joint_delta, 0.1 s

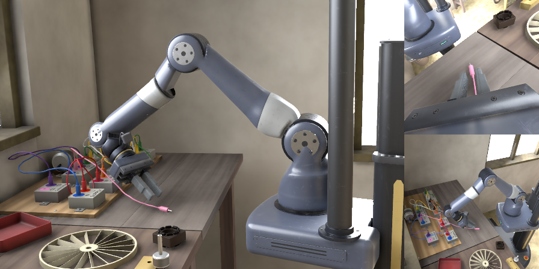R joints -13 58 68 19 104 19, 423 153 44, -78 15 -61, 19 98 0, 21. Torso joints 428. Base. Camera -314 1203 458, 48 -86 -20, -88 -48 -4

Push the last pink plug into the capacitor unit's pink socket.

R494492544503464500500 B500500500
